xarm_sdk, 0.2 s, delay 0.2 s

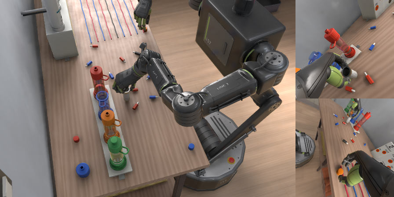R 166 -503 40, 0 0 -100, 77 64 0, 34, tips 15 22 124, 24 71 125, 6 72 125, -10 41 66, -22 39 60. L 441 -119 80, 0 0 -100, -94 34 0, 31, tips 15 -23 124, 24 -69 126, 6 -69 126, -9 -40 62, -20 -39 56. Base. Camera 700 644 1120, -25 -53 -81, -90 43 0
right.set_servo_cartesian([166.4, -503.4, 39.8, -180.0, -0.2, 129.7])
right.set_gripper_position(303)
right.move_thumb(15.0, 22.2, 124.3)
right.move_index(23.6, 71.1, 125.1)
right.move_middle(6.3, 71.7, 125.1)
right.move_ring(-10.1, 40.7, 66.3)
right.move_little(-21.5, 39.4, 60.0)
left.set_servo_cartesian([440.7, -118.6, 80.3, 180.0, -0.1, -109.9])
left.set_gripper_position(279)
left.move_thumb(15.1, -22.5, 124.4)
left.move_index(23.5, -68.9, 125.6)
left.move_middle(6.4, -69.1, 125.6)
left.move_ring(-9.5, -39.9, 61.6)
left.move_little(-20.4, -39.2, 55.6)
base.move(0.0, 0.0, 0.0)

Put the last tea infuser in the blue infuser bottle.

right.set_servo_cartesian([166.2, -503.5, 39.9, -179.9, -0.2, 129.7])
right.set_gripper_position(299)
right.move_thumb(14.7, 22.3, 124.7)
right.move_index(24.4, 71.6, 125.6)
right.move_middle(6.3, 71.2, 124.9)
right.move_ring(-10.2, 40.7, 66.4)
right.move_little(-21.3, 38.9, 59.7)
left.set_servo_cartesian([449.7, -94.7, 139.9, 180.0, -0.1, -109.8])
left.set_gripper_position(145)
left.move_thumb(16.0, -33.8, 122.4)
left.move_index(22.7, -63.3, 124.5)
left.move_middle(6.4, -63.5, 123.9)
left.move_ring(-9.5, -39.9, 58.7)
left.move_little(-20.4, -39.2, 53.3)
base.move(0.1, 0.1, 0.0)
